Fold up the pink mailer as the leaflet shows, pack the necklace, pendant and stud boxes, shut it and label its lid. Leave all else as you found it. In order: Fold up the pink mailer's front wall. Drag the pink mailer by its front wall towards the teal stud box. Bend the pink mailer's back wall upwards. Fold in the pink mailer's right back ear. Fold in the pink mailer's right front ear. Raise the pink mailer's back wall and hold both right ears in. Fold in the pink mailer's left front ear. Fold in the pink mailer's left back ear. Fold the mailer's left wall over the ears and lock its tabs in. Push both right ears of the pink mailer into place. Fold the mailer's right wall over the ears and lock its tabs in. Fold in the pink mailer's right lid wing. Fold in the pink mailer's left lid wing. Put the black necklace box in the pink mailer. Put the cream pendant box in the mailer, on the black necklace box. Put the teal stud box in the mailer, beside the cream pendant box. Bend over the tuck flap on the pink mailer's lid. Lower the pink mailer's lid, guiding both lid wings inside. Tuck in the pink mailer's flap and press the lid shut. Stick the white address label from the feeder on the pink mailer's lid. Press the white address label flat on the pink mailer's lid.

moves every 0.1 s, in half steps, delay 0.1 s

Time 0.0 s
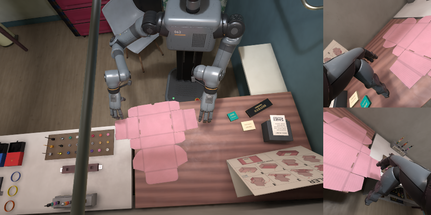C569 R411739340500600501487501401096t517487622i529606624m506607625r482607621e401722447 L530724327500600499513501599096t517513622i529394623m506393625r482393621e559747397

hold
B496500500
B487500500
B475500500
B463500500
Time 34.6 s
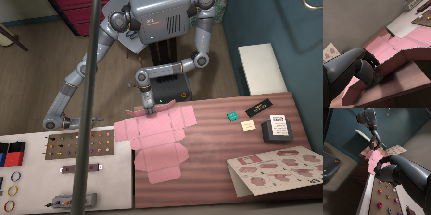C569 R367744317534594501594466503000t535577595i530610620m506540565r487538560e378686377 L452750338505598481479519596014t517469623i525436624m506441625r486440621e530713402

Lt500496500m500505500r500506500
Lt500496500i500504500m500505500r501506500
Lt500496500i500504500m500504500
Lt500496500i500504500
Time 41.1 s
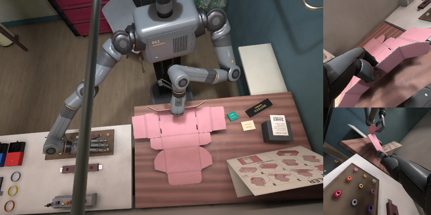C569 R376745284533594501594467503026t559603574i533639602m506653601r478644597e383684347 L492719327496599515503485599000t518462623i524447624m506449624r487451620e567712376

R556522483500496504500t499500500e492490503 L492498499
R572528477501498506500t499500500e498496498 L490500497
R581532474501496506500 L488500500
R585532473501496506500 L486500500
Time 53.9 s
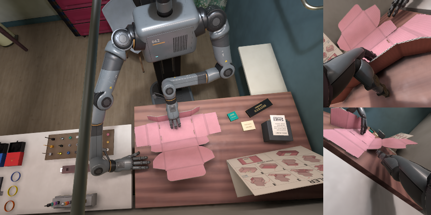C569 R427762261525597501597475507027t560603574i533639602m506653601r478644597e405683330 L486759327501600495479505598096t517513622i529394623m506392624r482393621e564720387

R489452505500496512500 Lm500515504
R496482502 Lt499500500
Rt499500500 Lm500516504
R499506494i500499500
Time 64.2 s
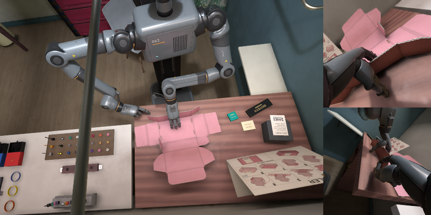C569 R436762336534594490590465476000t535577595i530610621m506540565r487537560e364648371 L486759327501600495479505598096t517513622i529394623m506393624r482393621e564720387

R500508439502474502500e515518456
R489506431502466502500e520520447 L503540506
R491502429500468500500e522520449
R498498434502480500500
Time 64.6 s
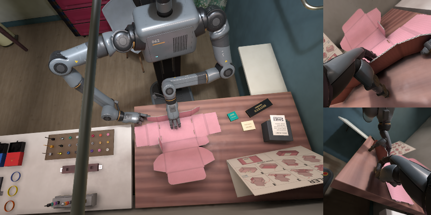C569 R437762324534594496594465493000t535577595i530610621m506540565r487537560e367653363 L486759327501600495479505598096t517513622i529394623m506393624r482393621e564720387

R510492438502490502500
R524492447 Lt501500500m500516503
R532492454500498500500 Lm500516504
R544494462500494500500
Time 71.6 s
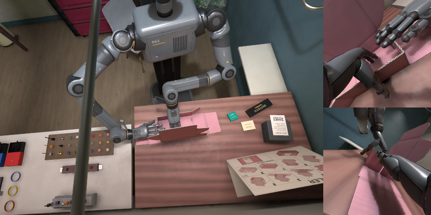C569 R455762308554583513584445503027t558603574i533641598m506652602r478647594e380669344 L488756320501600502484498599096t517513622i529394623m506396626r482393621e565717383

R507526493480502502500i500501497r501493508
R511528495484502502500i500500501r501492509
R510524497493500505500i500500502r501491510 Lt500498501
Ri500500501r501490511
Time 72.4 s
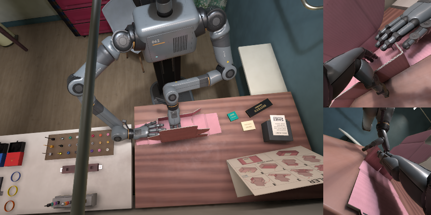C569 R457764305557582499582444510029t558603574i534646592m506652602r478646595e379672346 L488757320500600502485498599096t517512622i529394623m506393625r482393621e565717383

R500522502i499495506
R500528502i499495506
R498532502i499495506r501488512
R499534504r501487513 Lt500501500
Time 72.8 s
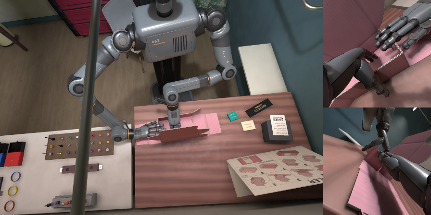C569 R457764305558582499581443510029t558603574i534645594m506652602r478646595e379672346 L488757320501600502485498599096t517512622i529394623m506393625r482393621e565717383

R499534504i499494507
R498534502r502487514
R499534504
R499534504i499493508
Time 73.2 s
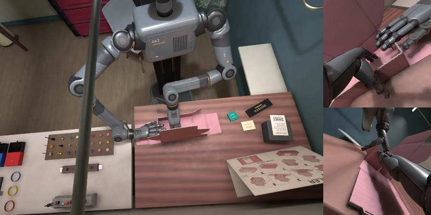C569 R457765305558581499581442510029t558603574i534645593m506652602r478647594e380673345 L488757320501600502485498599096t517514622i529394623m506393625r482393621e565717383

Rr502485516 Lt500499500
Ri499493509r502484516
hold
R497536504i499492510r502484517 Lt500497501
Ri499490512r502484516 Lt500498501
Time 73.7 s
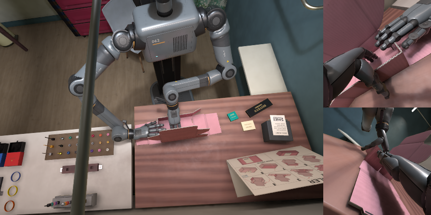C569 R457764305559581499580442510030t558603574i534646592m506652602r478646595e380673345 L488757320501600502485499599096t517514621i529394623m506393625r482393621e565717383

R499538504i499489512 L501486496504502500500
Ri498488513r502484516 L502450502508508499500t500498501
Rr502484516 L505426505510516501500t499500500
Rr502484516 L512428500514524502500t500501500e522478479
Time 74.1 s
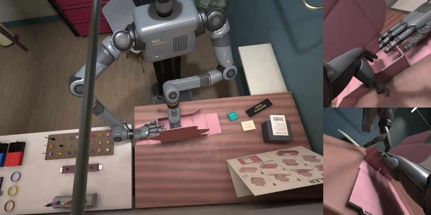C569 R457764305559581499580441510028t558603574i533643595m506652602r478646596e380673345 L488749321501600505489496599096t517512622i529394623m506393625r482393621e565717382

Ri499490510 L520446498514530502500
Rr502482516 L528462497510534501500
Rr502482517 L534478498506534501500
Ri499491510 L538492501500534502500
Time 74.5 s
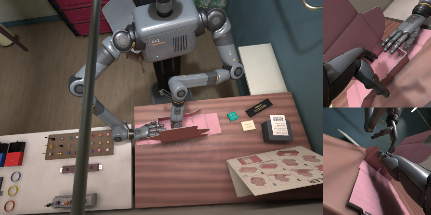C569 R458764305559581499580441510028t558603574i533642597m506652602r478644597e380673345 L494737322502599512516488598096t517513622i529394623m506393625r482393621e575711380

Ri499491510r502483515 L541498503498534502500
Ri499491510 L541500503498534502500
L541502503496536502500
L543502503496536502500
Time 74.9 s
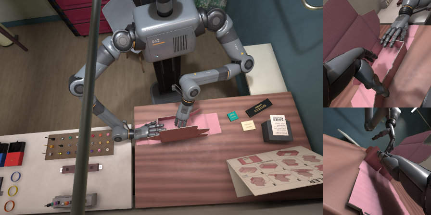C569 R458764305559581499580441511028t558603574i533644595m506652602r478643598e380673345 L503736324504600508542491590096t517513622i529394623m506393625r482393621e587705388

Rr502485514 L543500505498534502500
L543502507497534504500
L543504509495534507500
L544502511495532509500e550450546
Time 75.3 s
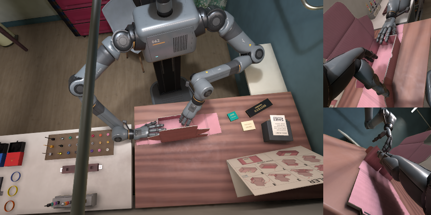C569 R458764305559581499580441511028t558603574i533644595m506652602r478644597e380673345 L512736326503600504562495578096t517513622i529394623m506393625r482393621e596700394

Ri499489511r502483515 L544504513493532511500
L544506517491532511500
Ri498489511r502483516 L545506519492530513500
L545506521492530515500
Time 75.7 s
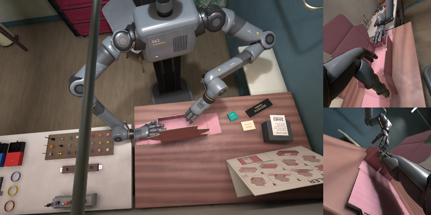C569 R458764305559581499580441511027t558603574i533642597m506652602r478643598e380673345 L522737331494600497581507558096t517513622i529394623m506393625r482393621e608685408

L545508521492530515500
Rr502484515 L547508518492530515500
L538506513494524513500
Rr502484515 L517504504497512506500
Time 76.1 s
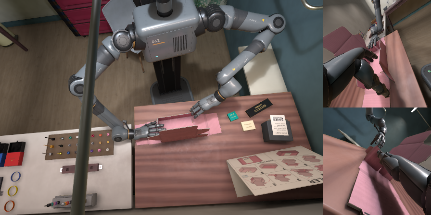C569 R458764305559581499580441510027t558603574i533642597m506652602r478644597e380673345 L531737335483598492589518541096t517513622i529394623m506393625r482393621e612674415

Ri499491509 L502502498500504502500
hold
hold
Rr502485515 L499504494
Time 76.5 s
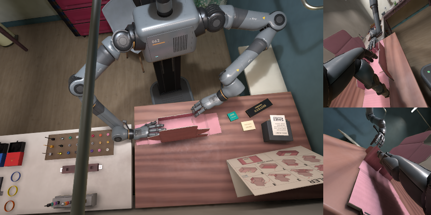C569 R458764305559581499580441510027t558603574i533642597m506652602r478644597e380673345 L532737336481598492590521538096t517513622i529394623m506393625r482393621e612672416

Lt520487503i501492497m500496499r500499500
Lt550458496i502479489m500487497r499492497
Lt559429478i503472481m500469489r498481491
Rr502483517 Lt534412458i503475480m500463481r497470481
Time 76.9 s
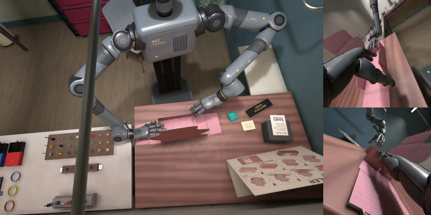C569 R458764305559581499580441510027t558603574i533642597m506652602r478646595e380673345 L532737336481598492590520538083t567476619i531375613m506377621r481384618e612672416

Rr502482517 Lt496424456m500471481r497474481
Lt479453473r498484486
Lt483482490m500494495r499493493
Rr502484515 Lt492497502i500500499m500509509r500499499
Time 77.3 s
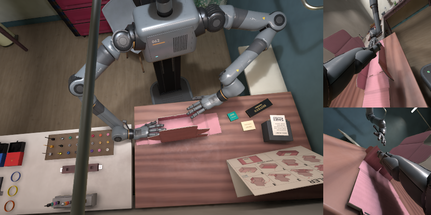C569 R458764305559580498580441510027t558603574i533642597m506652602r478645597e380673346 L532737336481598492590520538030t566402576i533363603m506349603r478358599e612672416

Ri499492509r502483515 Lt493507511i499510508m500553524r503530519
Lt487514516i498520514m500599502r508583514
Ri499492509 Lt477519514i498517511m500595453r508600472
Rr502484515 Lt480514508i499511506m500555443r505570444
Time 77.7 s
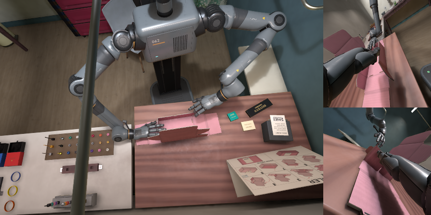C569 R458764305559581499580441510028t558603574i533644595m506652602r478643597e380673345 L532738336481598492590520538000t554410589i531380617m506429620r484417619e612672416

Rr502483515 Lt487507503
Rr502484515 Lt495505502i500501500r500502481
Lt497503501m500500494r500500494
L504506503500498502500t498502500r500499495
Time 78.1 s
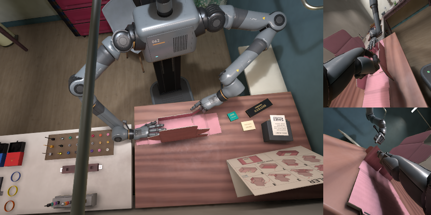C569 R458764305559581499580441511028t558603574i533644595m506652602r478644597e380673345 L532737336481598492590520538000t537421595i529391622m506460569r487464564e612672416

Rr502484515 L518520534497490510500t499501501i500497498
Ri498490511 L528540559492484517500t500500499i500497498r500499498
L528560559492484517500
L521576540496488513500t500500499
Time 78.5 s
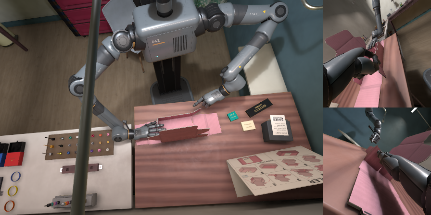C569 R458764305559581499580441510029t558603574i534644595m506652602r478644597e380673345 L536743345474596486585530544000t535423595i529393623m506460565r487463559e613666425

L515582510499496506500e492548515
L513576488500504502500
Ri498489511 L520552469500510500500
L529524456500516498500
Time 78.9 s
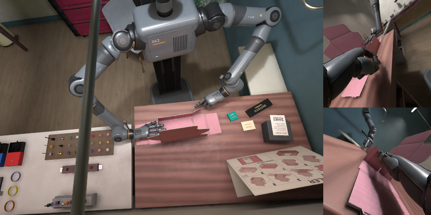C569 R458764305559581499580441510028t558603574i533644596m506652602r478644597e380673345 L540760346470594484583534543000t535423594i529393623m506460565r487463559e610678429

Ri498488512 L527506444502524498500
Rr502485515 L520502437502526500500
L510500436500518500500i500497498
L500502439i500496498
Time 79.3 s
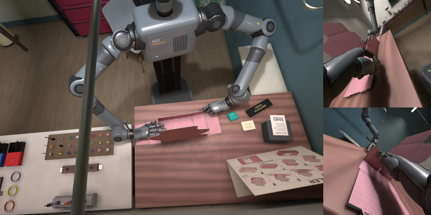C569 R458764305559581499580441510028t558603574i533642597m506652602r478645596e380673345 L545761336468594489589534530000t535423594i529393623m506460565r487463559e608686422

Rr502484516 L489502443502502500500i501496497
Ri499490510 L477502446502502500500i501495496
L466502450500506500500e486518449
Rr502485515 L458502455500512500500i501496496
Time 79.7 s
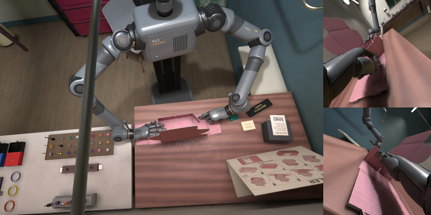C569 R458764305559581499580441510027t558603574i533642597m506652602r478646595e380673345 L541761325467594491590534527000t535423594i529392622m506460565r487463559e605692411

L451502464500516500500i501496495
R494540503502498516500 L447502476500520500500
Rr502484516 L446502489500522498500i501493496
R497540504i499491510 L450502500502524498500i500496499
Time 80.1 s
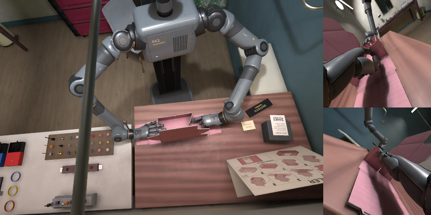C569 R458764305559581499580441511027t558603574i533642597m506652602r478645596e380673345 L531761319466594495593534514000t535423594i530390618m506460565r487463559e600696400

L455502512502526500500
Ri499491510r502484516 L464502517500526502500i500500501
L481504508i500501501
Rr502484515 L500504496i500501502
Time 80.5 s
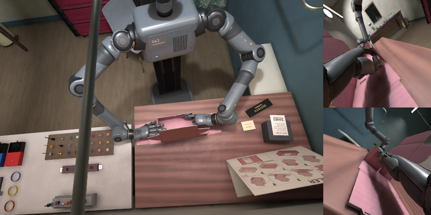C569 R458764305559580499580441511029t558603574i533644595m506652602r478646596e380673345 L521761322466594501594534497000t535423594i530388618m506460565r487463559e596699393

L520504481502492498500
Ri498489511r502484515 L539502471500482498500
Rr502483515 L554502477500476500500i500501501e521484524
L561504490500474500500i500499500
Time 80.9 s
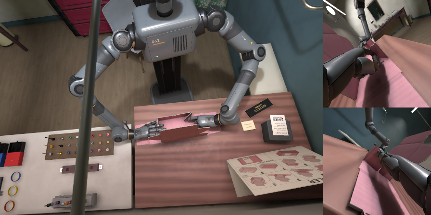C569 R458764305559580499580441511028t558603574i533643596m506652602r478644597e380673345 L527761319466594498594534505000t535423594i530389619m506460565r487463559e597698394

L562504508500476500500i500501501
Rr502483515 L560502513500480500500
Rr502483515 L557502485
L555504455502502500500
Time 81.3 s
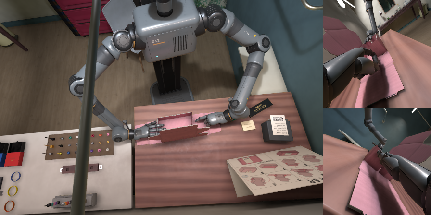C569 R458764305559581499580441511027t558603574i533642597m506652602r478643598e380673345 L543761320467594492592534520000t535423594i530390620m506460565r487463559e603694404

L553502441502506500500
L549504441502506500500
Ri499492509 L547504442
L542502436506502499500
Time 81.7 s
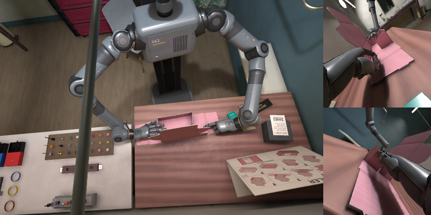C569 R458764305559581499580441511027t558603574i533642597m506652602r478643598e380673345 L553761309467594494592534517000t535423594i530390620m506460565r487463559e599695396

Ri499492509r502484515 L526502432512498497500e468490423
L504502433516496496500
Rr502485514 L471500449514496496500
Ri498490511r502485514 L451502476
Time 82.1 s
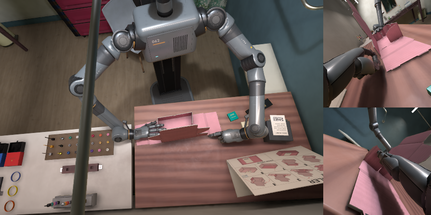C569 R458764305559581499580441511029t558603574i533644595m506652602r478644597e380673345 L556761296467595502592531521000t535423594i530390620m506460565r487463559e592694380

L463504511496498499500
Ri498489511 L482506536488498501500
R495540505 L488506546484500504500
L477506543487500506500e530506559
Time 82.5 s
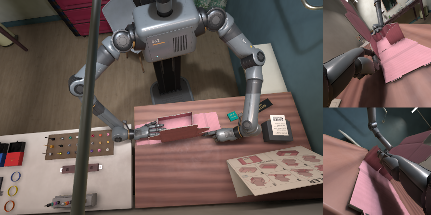C569 R458764305559581499580441511028t558603574i533643596m506652602r478644597e380673345 L549761300468595497592532521000t535423594i530390620m506460565r487463559e593696383

L466506536493500507500e520504544
L458508532497498508500
Ri498491510r502485515 L450508520499494510500
Rr502485515 L447508513499490510500
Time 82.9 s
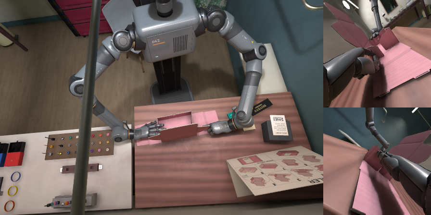C569 R458764305559581499580441512028t558603574i533642597m506652602r478644597e380673345 L542762309463592491590538521000t535423594i529391621m506460565r487463559e598698394

Ri498491510r502485515 L446508503499482508500
L447510497499474508500i500497499
L455508492497470506500
L460508485499466504500i500497499e504500520
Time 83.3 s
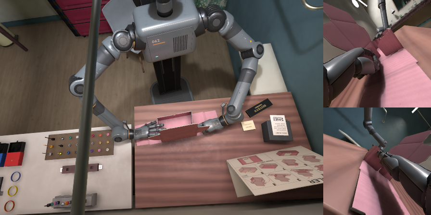C569 R458764305559581499580441511028t558603574i533644595m506652602r478645596e380673345 L530763310459590484583545534000t535423594i529391621m506460565r487463559e597701400

L467506476500466502500
L474504471498470500500
L485502480498482500500
L501502494500496500500
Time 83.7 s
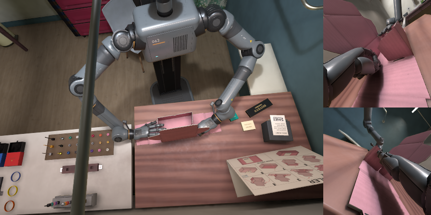C569 R458764305559581499580441511028t558603574i533644595m506652602r478645596e380673345 L523763306462589473573547551000t535423594i530390621m506460565r487463559e598700402

Ri498489511 L522504515502514500500
L540504529502528498500
Ri498489511r502484516 L549500522502532498500
L549500508502532498500
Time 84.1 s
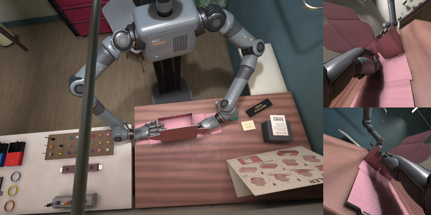C569 R458764305559581499580441511028t558603574i533642597m506652602r478645596e380673345 L531763311460589480580545539000t535423594i530389620m506460565r487463559e599700404

L528500499502520500500i500501500
Rr502484515
hold
Rr502483516
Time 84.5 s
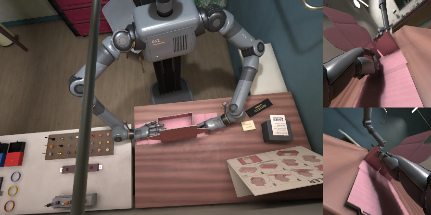C569 R458764305559581499580441511028t558603574i533642597m506652602r478644597e380673345 L534763311458589484583545532000t535423594i530390620m506460565r487463559e598700403

Rr502483515
hold
Ri498491509 L499504492
Rr502483515 L499506492
Rr502483515 L499506492
hold
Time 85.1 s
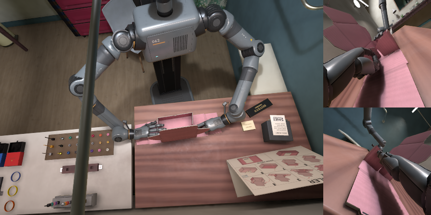C569 R458764305559581499580441511027t558603574i533642597m506652602r478643598e380673345 L534763311458589484583545532000t535423594i530390620m506460565r487463559e598701402

hold
L527502487501514496500
L552494483503526494500
L552464498502512498500e520470496
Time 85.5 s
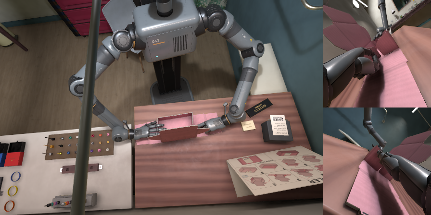C569 R458764305559581499580442511027t558603574i533642597m506652602r478643598e380673345 L537763310459590486585544529000t535423594i530390620m506460565r487463559e597701400

L536434516500492502500e541456539
Rr502483516 L515420508500486504500e537458540
Ri499492509 L496418484499486504500e522466515
Rr502484515 L491426461499488504500e512474497
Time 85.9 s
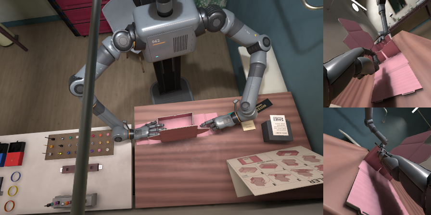C569 R458764305559581499580442511027t558603574i533642597m506652602r478644597e380673345 L545748312458590485585544530000t535423594i530390620m506460565r487463559e605691404

Ri499493509r502485515 L494436448500490504500
L502464437
Ri498492510 L514490434
Ri498490511r502485515 L529502472
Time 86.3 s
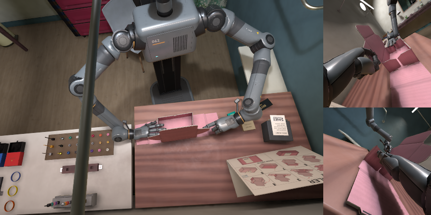C569 R458764305559581499580441511029t558603574i534645594m506652602r478645596e380673345 L544736301457589482582546534000t535423594i530390620m506460565r487463559e603690397

Ri498489512 L546506516500500498500
Ri498487513 L558512541503510490500e520476530
R492540503i498487514 L560520545508520481500
R492540503i498486514r502485514 L559530535509524475500
